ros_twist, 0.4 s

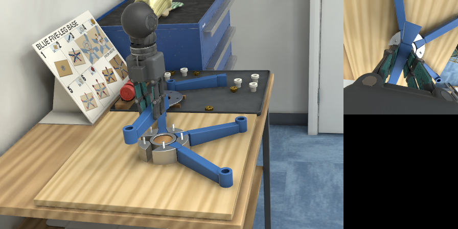R 762 -76 143, -1 -1 -100, -96 26 0, 25. Base. Camera 481 1058 657, 18 -89 -42, -98 -15 -10

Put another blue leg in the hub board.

twist: {linear: {x: 0.051, y: 0.215, z: -0.075}, angular: {x: 0.00, y: 0.01, z: -0.30}}
gripper: {position: 0.000}
cmd_vel: {linear: {x: 0.000, y: 0.000}, angular: {z: 0.000}}
